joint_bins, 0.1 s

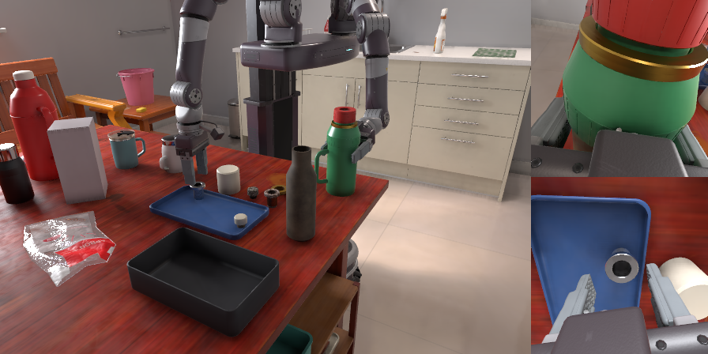R joints 87 54 35 74 1 17 69, 83 -588 821, 0 1 -100, -39 92 0, 60. L joints -43 85 23 58 -48 -68 10, 359 -299 862, 3 -98 -22, -100 -3 0, 86. Torso joints 811. Base. Camera 894 -1172 1252, -62 66 -41, 74 67 -3

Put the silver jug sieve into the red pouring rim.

129 133 128 124 128 126 127 163 128 128 128 128 128 128 128 198 128 128 128 128
